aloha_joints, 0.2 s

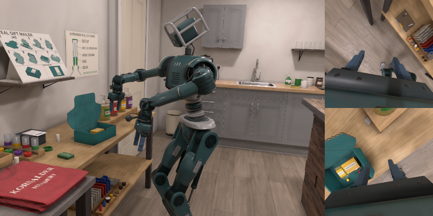R joints 58 64 -69 116 64 -94 111, 412 -319 163, 10 -18 -98, -87 -49 0, 50. L joints 90 67 -117 116 67 -59 56, 413 307 113, 20 0 -98, -1 -100 0, 76. Torso joints 435. Base. Camera 758 1558 574, -34 -92 -20, -94 34 4
[1.578, 1.176, -2.044, 2.029, 1.170, -1.030, 0.969, 0.69, 1.019, 1.116, -1.198, 2.032, 1.111, -1.633, 1.931, 0.46, 0.435, 0.000, 0.000, 0.000]

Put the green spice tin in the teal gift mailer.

[1.578, 1.176, -2.044, 2.031, 1.167, -1.031, 0.972, 0.69, 1.018, 1.116, -1.198, 2.031, 1.111, -1.633, 1.931, 0.46, 0.435, 0.025, 0.032, -0.127]
